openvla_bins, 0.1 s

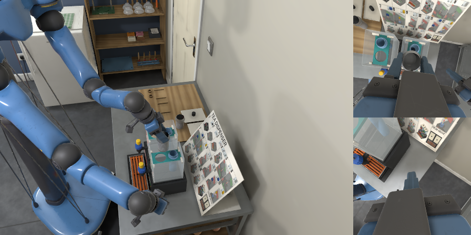R -54 335 1078, 29 26 92, 84 40 -37, 0. L -55 71 1129, 43 57 70, 21 69 -69, 47. Base. Camera 1194, 3 -72 -70

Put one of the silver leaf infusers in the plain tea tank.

128 128 128 128 128 128 0 125 135 131 128 128 128 117 128 128 128
